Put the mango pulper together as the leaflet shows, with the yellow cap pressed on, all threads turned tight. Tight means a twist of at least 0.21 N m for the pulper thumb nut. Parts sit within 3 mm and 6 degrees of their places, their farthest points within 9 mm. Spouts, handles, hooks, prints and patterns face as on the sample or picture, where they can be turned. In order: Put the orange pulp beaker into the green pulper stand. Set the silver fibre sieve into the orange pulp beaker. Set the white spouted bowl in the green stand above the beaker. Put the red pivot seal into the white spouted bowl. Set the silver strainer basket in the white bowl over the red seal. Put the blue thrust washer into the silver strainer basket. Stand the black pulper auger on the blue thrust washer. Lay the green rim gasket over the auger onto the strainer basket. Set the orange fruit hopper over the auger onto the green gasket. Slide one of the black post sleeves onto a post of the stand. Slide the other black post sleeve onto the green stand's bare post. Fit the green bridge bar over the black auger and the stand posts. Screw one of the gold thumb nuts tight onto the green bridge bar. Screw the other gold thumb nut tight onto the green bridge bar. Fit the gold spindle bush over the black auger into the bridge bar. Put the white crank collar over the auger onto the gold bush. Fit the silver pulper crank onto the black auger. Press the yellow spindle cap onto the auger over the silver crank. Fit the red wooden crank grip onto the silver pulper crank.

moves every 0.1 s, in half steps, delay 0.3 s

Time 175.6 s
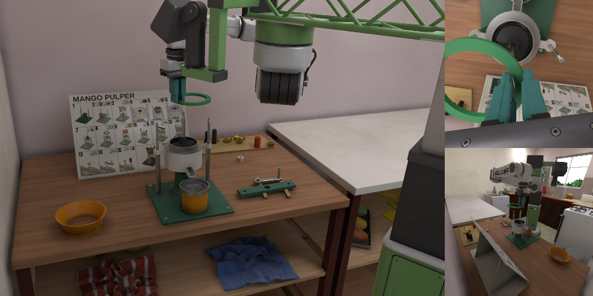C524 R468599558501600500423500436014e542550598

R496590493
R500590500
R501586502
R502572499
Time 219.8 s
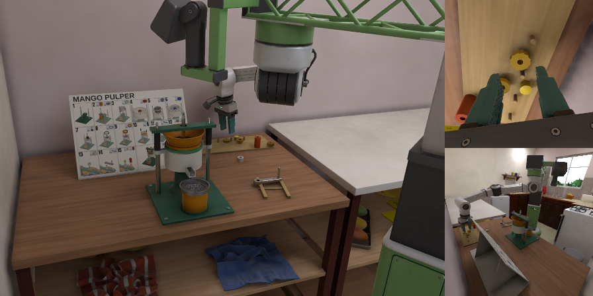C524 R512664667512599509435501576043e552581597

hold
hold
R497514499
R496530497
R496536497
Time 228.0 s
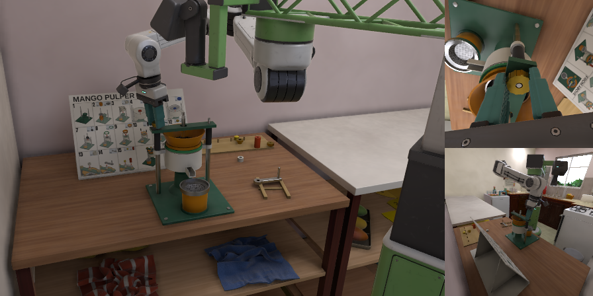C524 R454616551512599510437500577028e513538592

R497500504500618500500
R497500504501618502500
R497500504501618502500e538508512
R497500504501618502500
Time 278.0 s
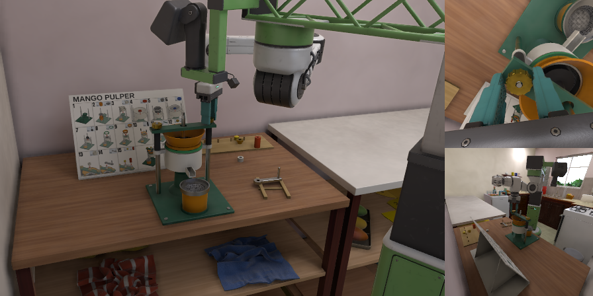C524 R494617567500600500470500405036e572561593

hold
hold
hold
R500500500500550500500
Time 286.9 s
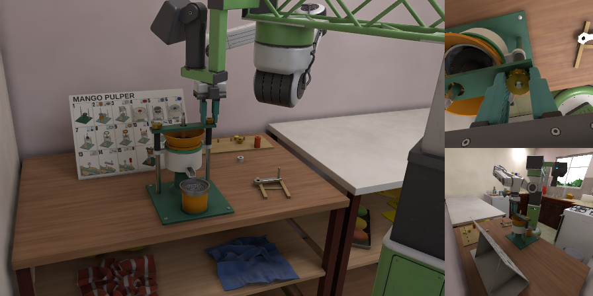C524 R494617567500600500597500522028e571538588

R501500502500574500508
R501500502500530500500
hold
hold
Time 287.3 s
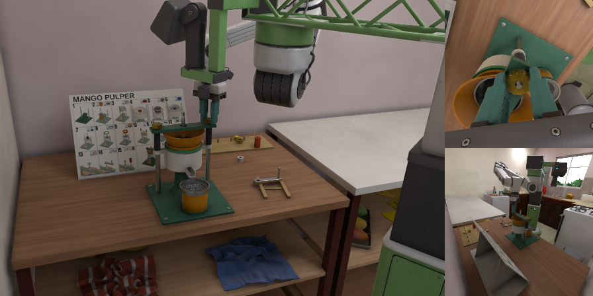C524 R494617567500600500580500440028e569531586

R500500500
hold
hold
hold
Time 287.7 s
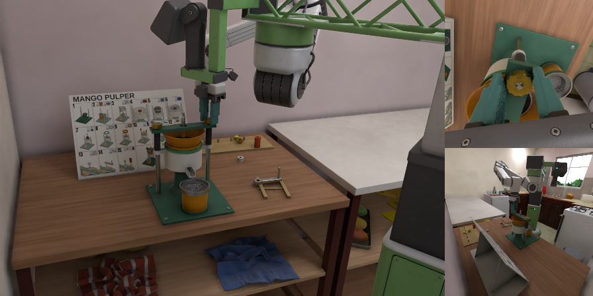C524 R494618567500600500572500430036e569530586

hold
R499500498
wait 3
R500500500500450500500
R500500500500402500500
R500500500500380500500
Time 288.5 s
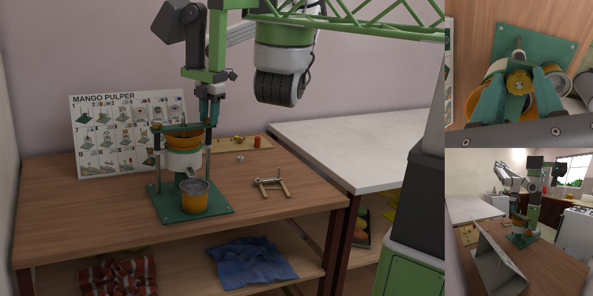C524 R494618567500600500572500430036e569530586

R502500499500378500500
R502498499500378500500
R500498500500378500500
R500500500500376500500
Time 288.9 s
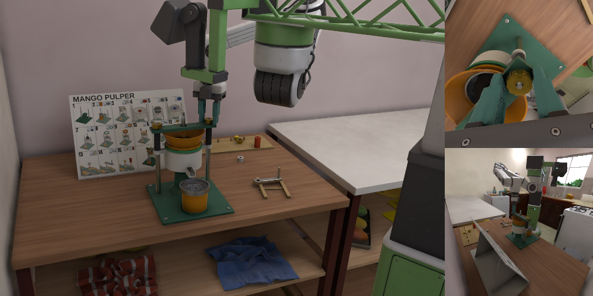C524 R494618567500600500598500479036e570534587

R500500500501376502500
R500500500501378502500
R500500500500378500500
R500500500500378500500
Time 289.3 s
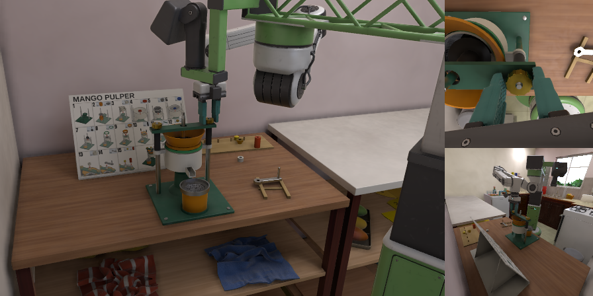C524 R494618567500600500571500571036e571542590

R500500500500376500500
R500498500500376500500
R499498498500378500500
R500500500500378500500
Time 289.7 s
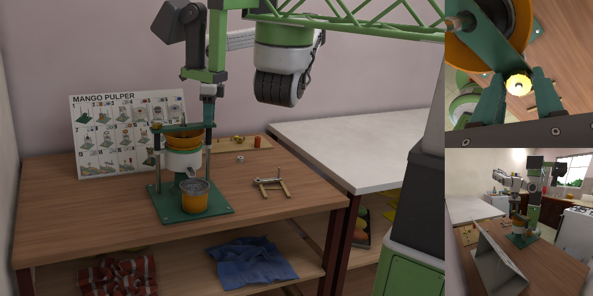C524 R494618567500600500502500600036e572547591

R500500500500378500500
R500500500500378500500
R501500497500376500500
R502500499500376500500
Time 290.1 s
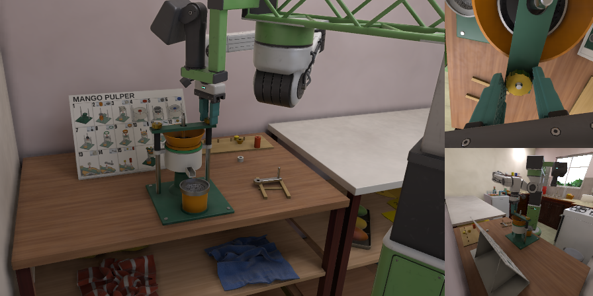C524 R494618567500600500417500556036e572553592

R500500500500378500500
R500500500500378500500
R500498500500378500500
R500498500500376500500
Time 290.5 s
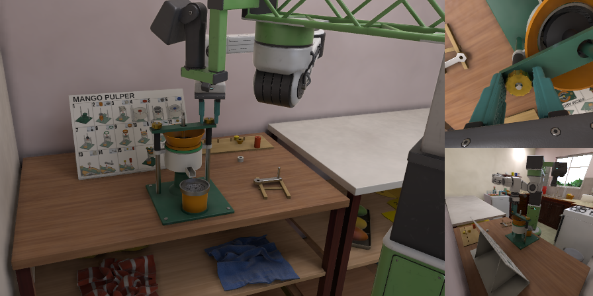C524 R494618567500600500402500482036e572556592

R500500500500384500464
R500500500500426500500
R500500500500472500500
hold
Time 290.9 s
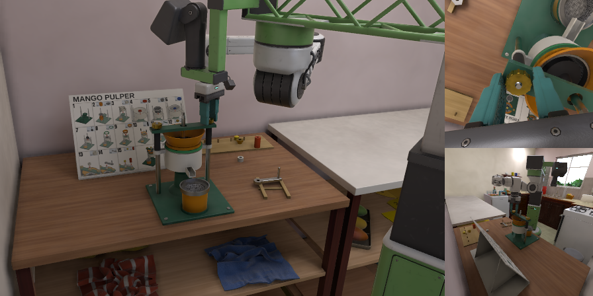C524 R494618567500600500452500412036e572560593

hold
hold
hold
hold
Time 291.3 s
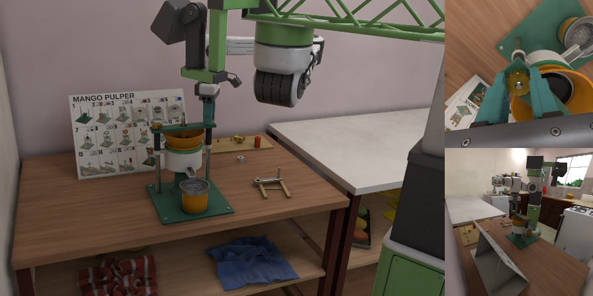C524 R494618567500600500483500402028e572561593

R500500500500550500500
R500500500500598500500
R500500500500620500500
R500500500500622500500
R500500500500624500500
R499500498500624500500
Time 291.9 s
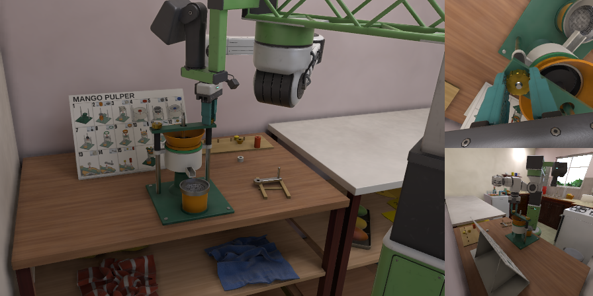C524 R494618567500600500442500419028e572559593

R499500498500624500500
R499500498500622500500
R500500500500622500500
R500500500500624500500
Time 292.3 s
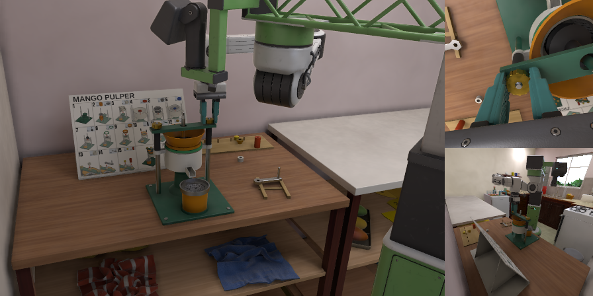C524 R494618567500600500401500483028e572556592

R499500498500624500500
R499500498500624500500
R499500498500622500500e495486498
R499500498500622500500
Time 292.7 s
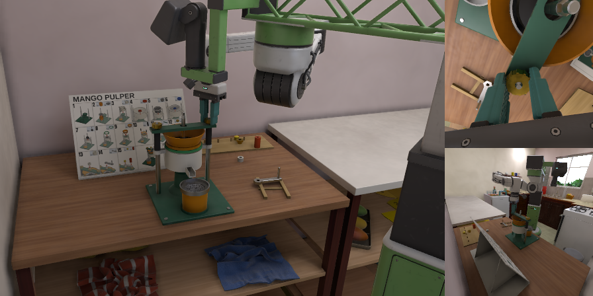C524 R494618567500600500424500565028e572552591

R499500498500624500500
R499500498500624500500
R500500500500624500500
R500500500500622500500
